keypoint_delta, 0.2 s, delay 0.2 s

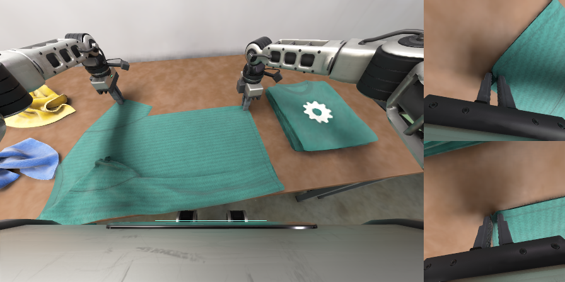R 137 418 435, 0 100 -2, 16 -2 -99, 13. L -392 418 471, 1 100 -2, 14 -2 -99, 13. Base. Head 0 58. Camera 1232, 0 85 53, 100 0 0

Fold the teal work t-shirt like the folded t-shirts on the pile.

R501502493502500494499500508 L501503494499500504500500492 B500500500 E500500
